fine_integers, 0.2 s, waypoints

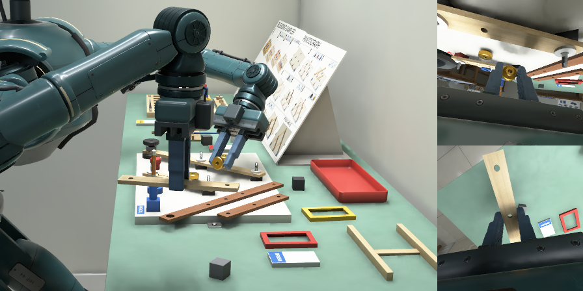R 307 -412 139, -1 -1 -100, 25 97 -1, 24. L 414 27 42, -44 -55 -71, 77 -63 1, 25. Base. Camera 260 -1401 442, 10 96 -25, 100 -10 2
30738,-41159,13910,-4015,-31095,134,2449,41438,2728,4225,23789,11244,-9803,2485,0,0,0

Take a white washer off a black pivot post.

30736,-41146,13907,-4013,-31092,141,1860,41443,2719,2236,23785,11214,-9880,1883,12,0,3
